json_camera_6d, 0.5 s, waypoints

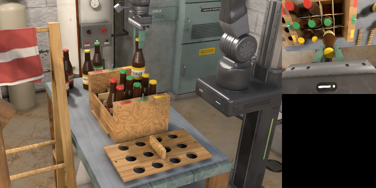R -7 -196 1356, -3 90 44, -42 -41 81, 29. Base. Camera 741, 3 -90 -44
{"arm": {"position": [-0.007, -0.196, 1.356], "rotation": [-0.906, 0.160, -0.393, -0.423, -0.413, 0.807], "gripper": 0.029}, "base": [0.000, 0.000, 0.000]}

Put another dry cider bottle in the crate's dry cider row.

{"arm": {"position": [-0.010, -0.121, 1.393], "rotation": [-0.906, 0.162, -0.392, -0.423, -0.413, 0.806], "gripper": 0.000}, "base": [0.000, 0.000, 0.000]}
